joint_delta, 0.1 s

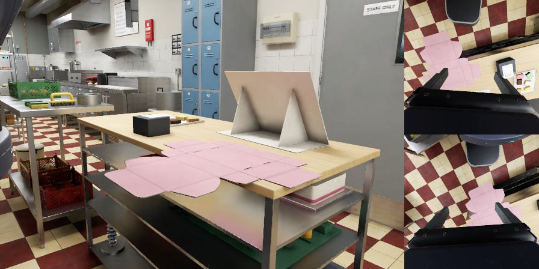R joints -16 10 7 78 -20 100 21, 400 -192 1250, 0 0 -100, 0 100 0, 110. L joints -22 31 -2 50 -18 105 17, 511 148 1251, 0 0 -100, 0 100 0, 110. Torso joints 549. Base. Camera 377 -838 1103, 34 92 -20, 94 -34 1

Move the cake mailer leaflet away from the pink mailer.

R500503500498500501500500 L502502500497500501498500 B521517485
